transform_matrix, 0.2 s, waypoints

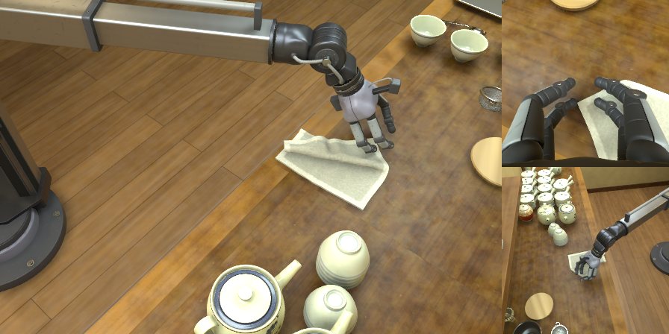R 373 1196 27, 21 54 -82, 93 -36 0, 27, tips 18 -22 146, 18 21 147, -18 22 147, -18 -22 147. Camera 1017 854 791, -61 6 -79, 9 100 1
matrix: 0.289 0.935 0.208 0.373 0.764 -0.356 0.538 1.196 0.577 0.004 -0.817 0.027; gripper: 0.027; thumb: 0.018 -0.022 0.146; index: 0.018 0.021 0.147; middle: -0.018 0.022 0.147; ring: -0.018 -0.022 0.147

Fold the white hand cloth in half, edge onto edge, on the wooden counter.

matrix: 0.289 0.935 0.208 0.375 0.764 -0.356 0.538 1.196 0.577 0.004 -0.817 0.027; gripper: 0.019; thumb: 0.018 -0.018 0.147; index: 0.018 0.016 0.147; middle: -0.018 0.017 0.147; ring: -0.018 -0.017 0.147
